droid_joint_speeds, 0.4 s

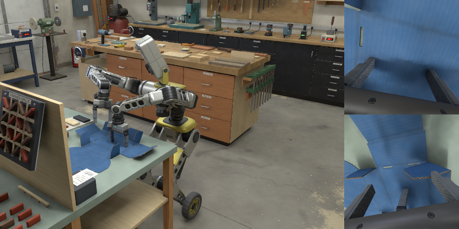R joints 120 39 -105 107 -76 77 -26, 449 -118 905, 23 11 -97, -97 -2 -24, 108. L joints 115 12 -119 84 -62 71 -118, 475 37 815, 2 0 -100, 2 -100 0, 99. Torso joints 235. Base. Camera 1608 1257 1650, -74 -56 -37, -60 80 1

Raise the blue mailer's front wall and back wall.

[-0.14, -0.17, -0.06, -0.41, -0.03, -0.08, -0.24, 0.02, 0.01, 0.00, 0.00, 0.00, 0.00, 0.01, 0.00, 0.10, -0.003, 0.000, 0.000, 0.000]
